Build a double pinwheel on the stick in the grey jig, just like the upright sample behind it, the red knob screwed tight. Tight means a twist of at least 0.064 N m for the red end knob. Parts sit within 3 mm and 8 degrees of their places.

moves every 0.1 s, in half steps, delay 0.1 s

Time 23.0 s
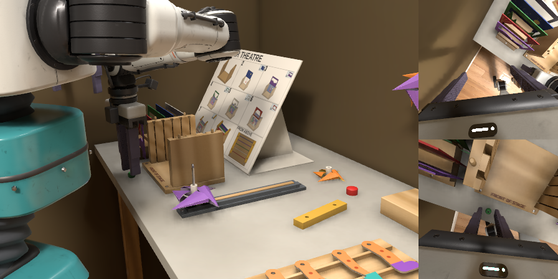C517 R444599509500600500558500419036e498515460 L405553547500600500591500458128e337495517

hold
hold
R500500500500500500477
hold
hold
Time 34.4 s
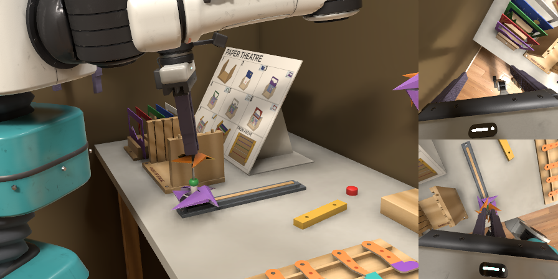C517 R485569458510599499492500400013e539495415 L405553547500600500591500458128e337495517

R500506500
R500512500
R501514502
R501516502
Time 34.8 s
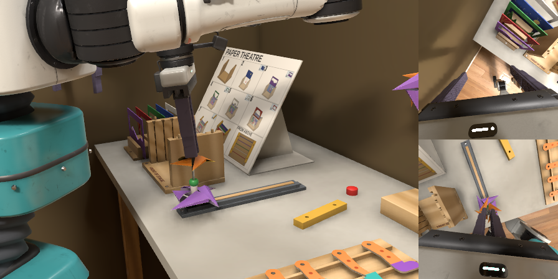C517 R485570458510599499492499400013e539496415 L405553547500600500591500458128e337495517

R500526500
R499534498
R500532500
R500522500502500499528
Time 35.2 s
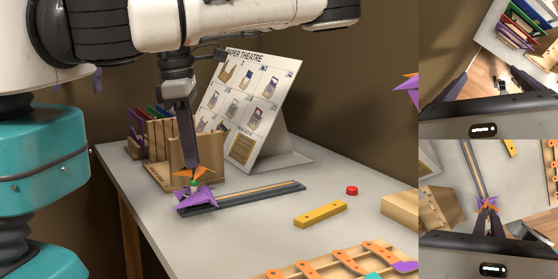C517 R485576458510599499492499400013e539499416 L405553547500600500591500458128e337495517

R500510500
R500504500
hold
hold
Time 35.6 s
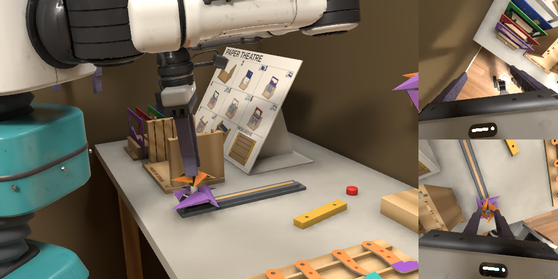C517 R485579458511599499492500400041e539500416 L405553547500600500591500458128e337495517

hold
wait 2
R502480499
R507460500
R529458506499500503500
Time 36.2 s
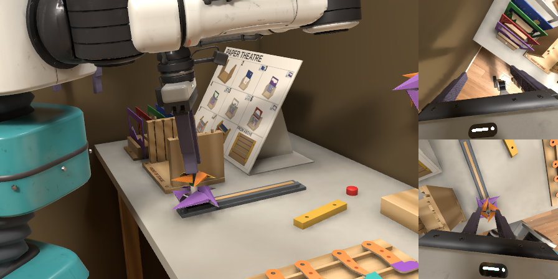C517 R485575458511599499492500400041e539499416 L405553547500600500591500458128e337495517

R555468512
R581488520499500503500
R596508530500500504500
R601520532500500504500e508506454
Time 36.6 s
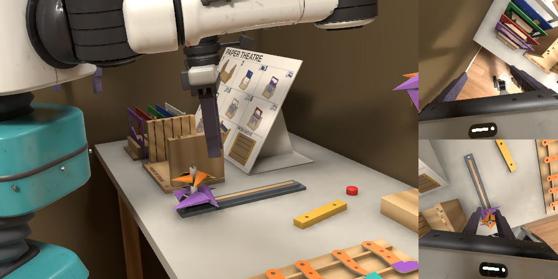C517 R499570462508600499492500400041e542497406 L405553547500600500591500458128e337495517

R602524533502500503500
R601526534501500502500
R601528532501500502500
R601528532501500502500
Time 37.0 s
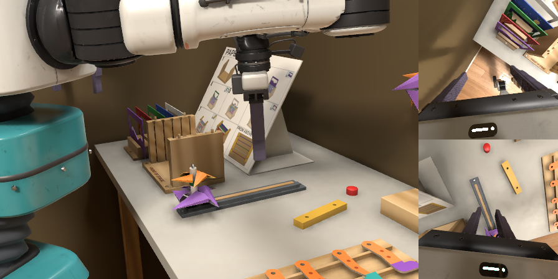C517 R522576469504600499492499400041e543500399 L405553547500600500591500458128e337495517

R602526529502500503500
R602528524502500503500
R603528519501500502500
R604528512501500502500
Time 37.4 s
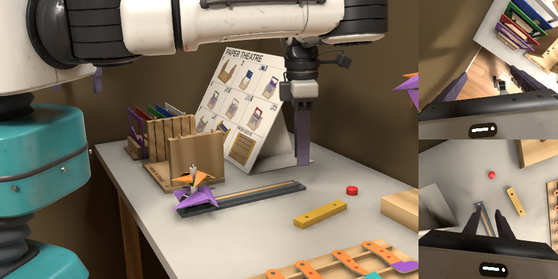C517 R545582474501600500492500400041e543502400 L405553547500600500591500458128e337495517

R601528504e498504524
R589530495e498504520
R572528489e498512508
R541528490
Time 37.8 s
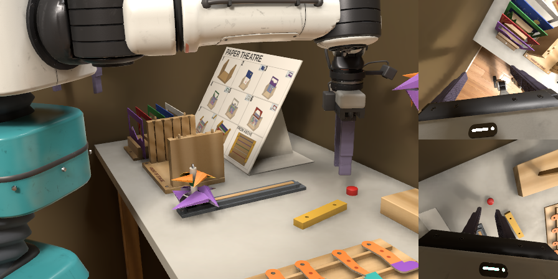C517 R566588473499600500492500400041e542504404 L405553547500600500591500458128e337495517

R514526496
R501516502
R501506502500500500500
R500500500
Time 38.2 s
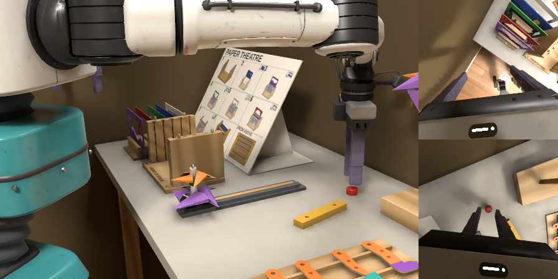C517 R569593473500600500492500400041e542507405 L405553547500600500591500458128e337495517

hold
R500502500
R500508500
R499518498
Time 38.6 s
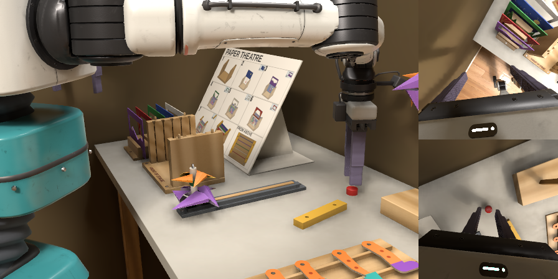C517 R569593472500600500492500400041e542507405 L405553547500600500591500458128e337495517

R499526498
R502528499
R500524500
R500516500
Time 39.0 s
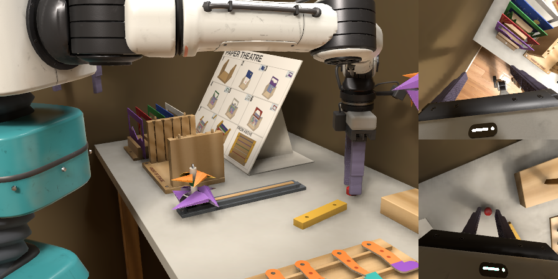C517 R569598472500600500492500400041e541509406 L405553547500600500591500458128e337495517

R500508500
hold
hold
R500500500500500500478
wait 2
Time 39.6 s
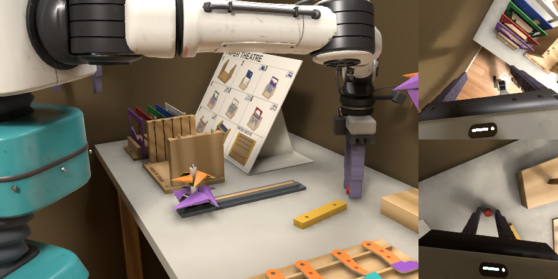C517 R569600472500600500492500400041e541510406 L405553547500600500591500458128e337495517

hold
hold
hold
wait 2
R493488500500488500500
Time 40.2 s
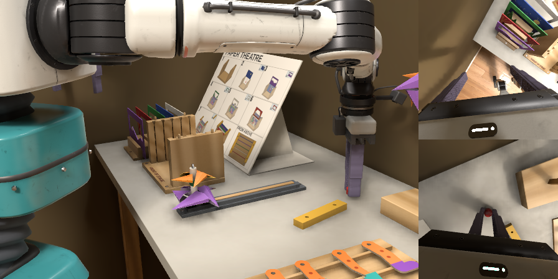C517 R569600472500600500492500400023e541510406 L405553547500600500591500458128e337495517

R480476498500474500500
R449468492500456500500
R421466488500440500500
R408466484500432500500
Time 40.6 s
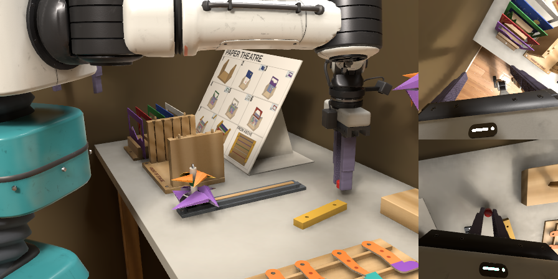C517 R561595471500600500518500402023e542507402 L405553547500600500591500458128e337495517

R402466482498428501500
R399468482498426501500
R398468483499426503500
R399468482498428504500e501486495
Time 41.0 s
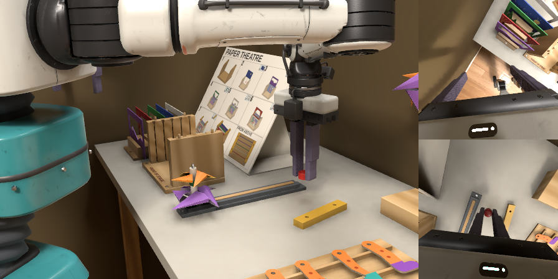C517 R540587468501600501567500426023e543504394 L405553547500600500591500458128e337495517

R399468482498428501500e501486502
R399468482498426501500e499488505
R399468482498426501500e499488514
R399468482498428501500
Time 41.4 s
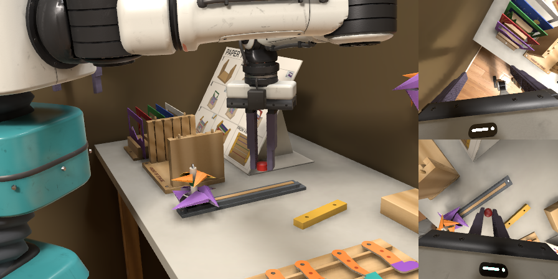C517 R517580464501600501596499473023e543502393 L405553547500600500591500458128e337495517

R400468483498428501500
R402466482499428503500
R407466482499434503500
R422476485498454501500
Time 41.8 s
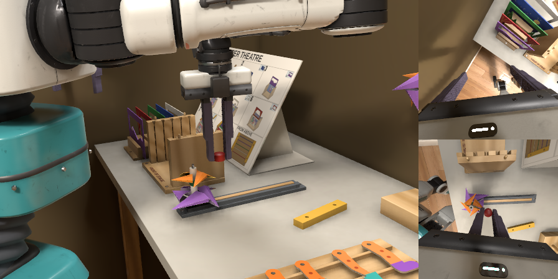C517 R496572460500600501596499527023e543499400 L405553547500600500591500458128e337495517

R441488490498476501500
R466506494
R487518498
hold
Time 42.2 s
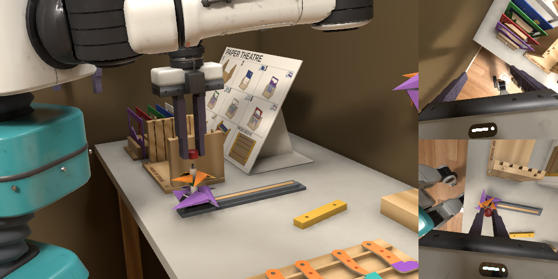C517 R485571458500600500590500543023e541498409 L405553547500600500591500458128e337495517

R500504500
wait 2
R502502499
R502506499
R502510499
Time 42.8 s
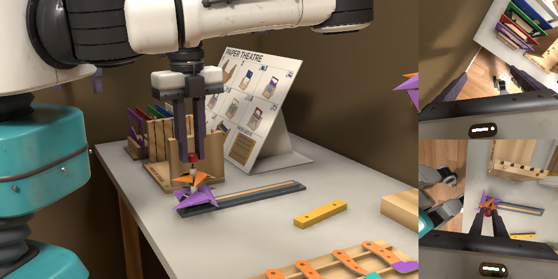C517 R485573458500600500590500543023e541499409 L405553547500600500591500458128e337495517

R502510499e498496501
R501510502
R500510500
R500508500
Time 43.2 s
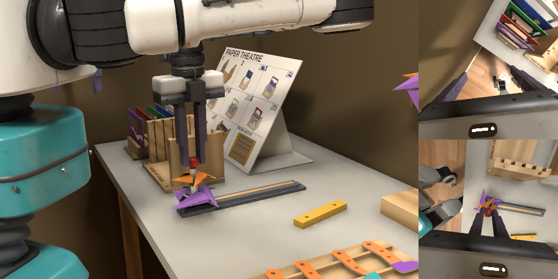C517 R485575458500600500590500543023e541499409 L405553547500600500591500458128e337495517

hold
hold
hold
R500504500500550500500
R500504500500598500500
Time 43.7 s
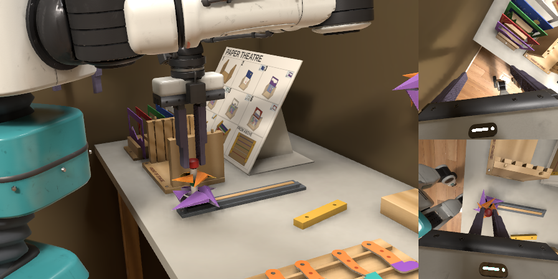C517 R485575458500600500590500543023e541499409 L405553547500600500591500458128e337495517

R500504500500616500500
R500504500500618500500e502500499
R502504499500618500500
R502504499500620500500
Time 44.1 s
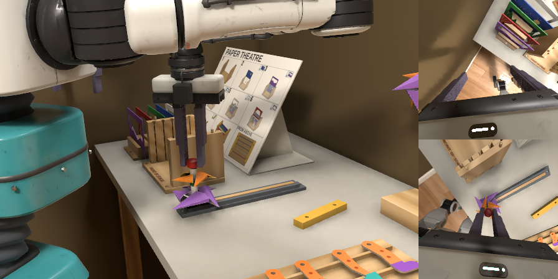C517 R485575458500600500589500454023e541500409 L405553547500600500591500458128e337494517

R502504499500620500500
R500504500501618502500e499498498
R500504500501618502500
R502504499500618500500
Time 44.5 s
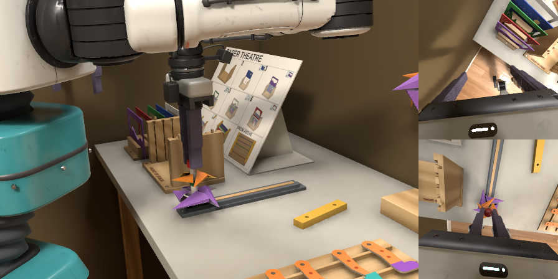C517 R485575458500600500519500402023e541500409 L405553547500600500591500458128e337494517

R502504499500618500500
R500504500500618500500e500502500
R500504500500620500500
R502504499500620500500
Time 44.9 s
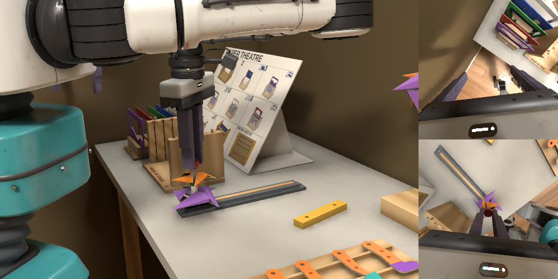C517 R485575458500600500444500417023e541501409 L405553547500600500591500458128e337495517

R501504497500618500500
R501504497500618500500e502502496
R500504500500618500500
R500504500500618500500e500498500
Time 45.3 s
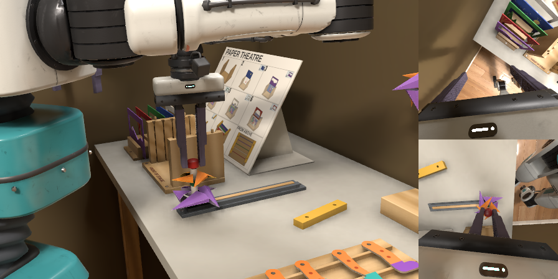C517 R485575458500600500400500492023e541502408 L405553547500600500591500458128e337495517

R500504500500618500500
R500504500500618500500
R500504500500618500500
R500504500500620500500e501502502
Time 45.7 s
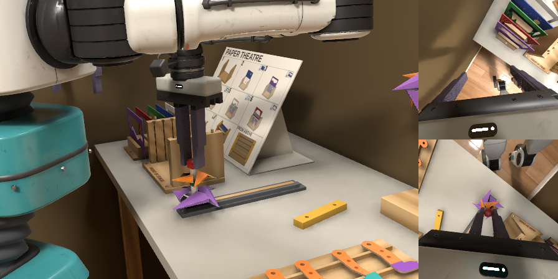C517 R485575458500600500431500573023e541502409 L405553547500600500591500458128e337495517

R500504500500620500500
R500504500500610500510
R500504500500568500507
R500504500500524500500
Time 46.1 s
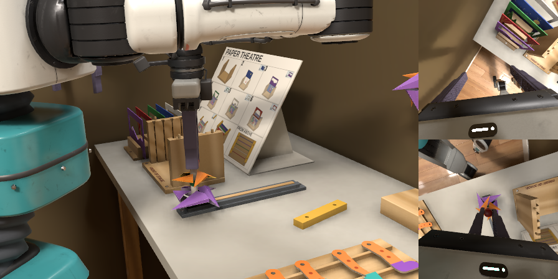C517 R485575458500600500512500599023e541503409 L405553547500600500591500458128e337494517

hold
hold
R500500500
hold
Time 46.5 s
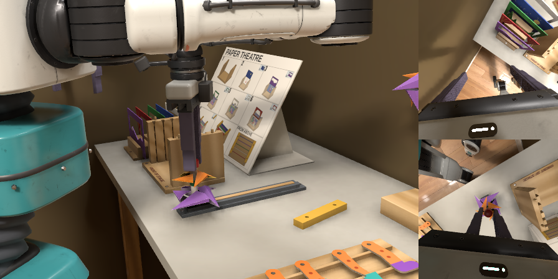C517 R485576458500600500522500598030e541503409 L405553547500600500591500458128e337494517

hold
hold
R500500500500450500500e502494499
R500500500500400500500
R500500500500384500500
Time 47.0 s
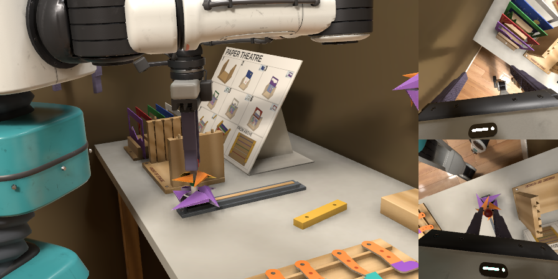C517 R485576458500600500496500600030e541503409 L405553547500600500591500458128e337494517

R500500500498384501500e502496499
R500500500500384500500
R500502500500382500500
R500502500500382500500e500496500 Le499500498
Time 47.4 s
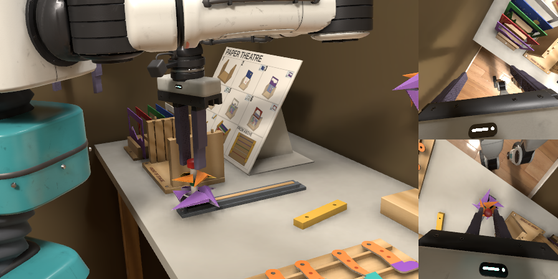C517 R485576458500600500420500560030e541502409 L405553547500600500591500458128e337494517

R500500500500382500500
R500498500500382500500
R500498500500384500500
R500500500500384500500e500494500
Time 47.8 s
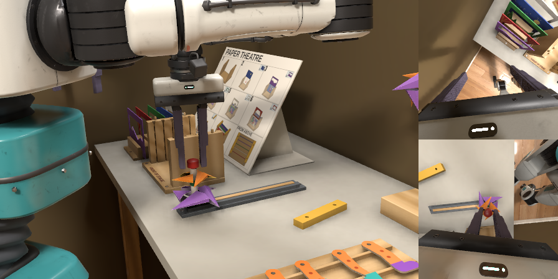C517 R485576458500600500407500464030e541502409 L405553547500600500591500458128e337494516

R500500500500382500500 Le501508502
R500502500500382500500
R500502500498382501500
R500500500498382501500e500496500
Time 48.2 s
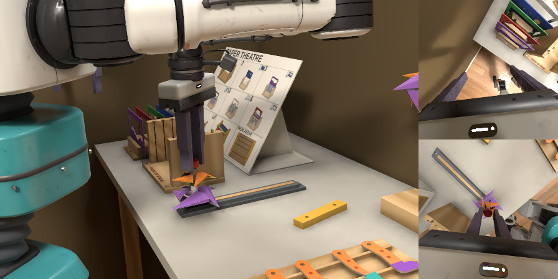C517 R485576458500600500460500409030e541501409 L405553547500600500591500458128e337495517

R500500500500384500500
R498498501500384500500
R500500500500382500500e500496500
R500500500500382500500
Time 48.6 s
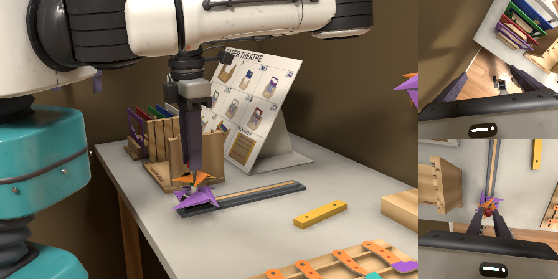C517 R485576458500600500546500411030e541501409 L405553547500600500591500458128e337495517

R500500500500384500500
R500500500500382500500e500496500
R501500502500382500500
R500500500500384500500
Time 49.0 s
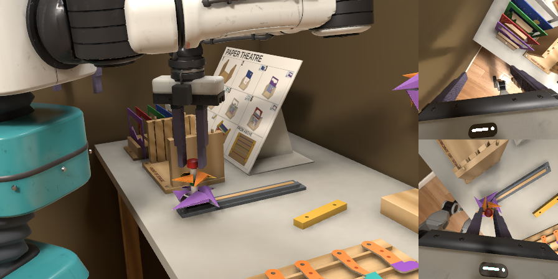C517 R485576458500600500598500481030e541500409 L405553547500600500591500458128e337495517

R500500500500392500489
R500500500500432500500
R500500500500476500500
hold
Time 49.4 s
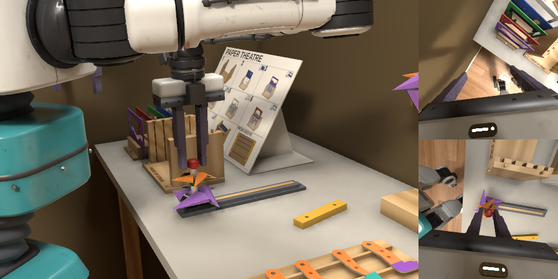C517 R485576458500600500590501543028e541500409 L405553547500600500591500458128e337495517

hold
hold
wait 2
R500500500500550500500e500490500
R500500500500600500500
